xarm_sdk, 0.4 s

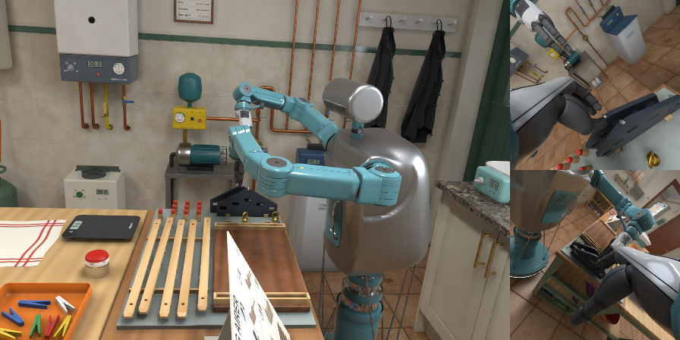R 442 -339 1083, 0 0 -100, -2 100 0, 96, tips 15 -12 123, 21 106 124, 4 106 125. L 467 -131 997, -1 0 -100, -3 100 0, 17, tips 15 -30 124, 21 -63 125, 4 -63 125. Base. Camera 542 1322 1516, -8 -95 -31, -100 7 6
right.set_servo_cartesian([441.6, -338.5, 1082.6, 179.9, 0.1, -179.1])
right.set_gripper_position(850)
right.move_thumb(15.1, -12.1, 123.1)
right.move_index(21.2, 105.7, 124.2)
right.move_middle(4.1, 106.4, 125.3)
left.set_servo_cartesian([467.4, -131.4, 997.3, 180.0, -0.4, -178.3])
left.set_gripper_position(154)
left.move_thumb(14.9, -30.4, 124.2)
left.move_index(20.9, -62.6, 125.1)
left.move_middle(4.2, -63.1, 125.1)
base.move(0.0, 0.0, 0.0)

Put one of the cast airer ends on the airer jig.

right.set_servo_cartesian([441.5, -338.5, 1082.7, 179.9, 0.1, -179.1])
right.move_thumb(15.0, -12.0, 123.1)
right.move_index(21.2, 105.6, 124.3)
right.move_middle(4.0, 106.3, 125.3)
left.set_servo_cartesian([467.3, -131.6, 977.6, 180.0, -0.4, -178.3])
left.set_gripper_position(151)
left.move_thumb(15.2, -30.0, 124.2)
left.move_index(21.0, -62.5, 125.1)
left.move_middle(4.2, -62.3, 125.2)
